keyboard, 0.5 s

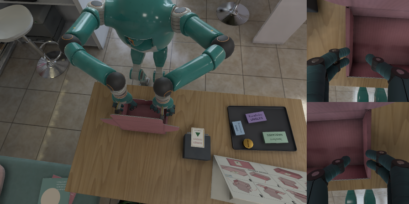R -177 786 281, -3 100 -9, -99 -2 13, 29, tips 0 -23 145, 12 22 146, -12 24 147. L 4 788 258, 0 100 -8, -99 0 12, 30, tips 0 23 145, 12 -23 147, -12 -24 148. Base. Camera 891, -5 93 37, 100 5 0

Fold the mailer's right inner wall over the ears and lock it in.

R> f11 x1 L> f11 x1 middle 0 1 -1
